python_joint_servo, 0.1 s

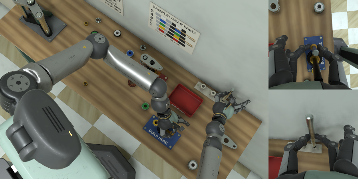R joints 43 35 -68 71 2 -14 151, 777 -176 124, 85 31 -42, 34 -94 0, 9, tips 0 -17 144, 23 88 140, 0 10 146, -23 87 141. L joints 67 12 -95 87 -52 -14 157, 465 -131 94, 1 -44 -90, -100 -3 0, 14, tips 0 18 145, 23 -78 145, 0 -14 147, -23 -78 145. Torso joints 876. Base. Camera 154 -229 1448, 22 26 -94, 76 -65 0
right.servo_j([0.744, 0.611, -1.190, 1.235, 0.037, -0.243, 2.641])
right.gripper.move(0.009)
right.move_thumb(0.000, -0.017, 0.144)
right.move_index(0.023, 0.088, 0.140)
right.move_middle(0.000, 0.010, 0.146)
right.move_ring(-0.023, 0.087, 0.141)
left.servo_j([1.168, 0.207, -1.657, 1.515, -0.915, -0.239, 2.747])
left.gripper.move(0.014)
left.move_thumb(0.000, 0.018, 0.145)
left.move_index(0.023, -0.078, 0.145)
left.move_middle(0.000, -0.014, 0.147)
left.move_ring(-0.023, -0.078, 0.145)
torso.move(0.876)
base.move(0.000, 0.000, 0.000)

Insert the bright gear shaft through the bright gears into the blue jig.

right.servo_j([0.750, 0.630, -1.174, 1.272, 0.014, -0.265, 2.644])
right.gripper.move(0.000)
right.move_thumb(0.000, -0.002, 0.138)
right.move_index(0.023, 0.081, 0.144)
right.move_middle(0.000, -0.012, 0.135)
right.move_ring(-0.023, 0.082, 0.144)
left.gripper.move(0.000)
left.move_thumb(0.000, 0.001, 0.138)
left.move_middle(0.000, 0.010, 0.135)
left.move_ring(-0.023, -0.077, 0.145)
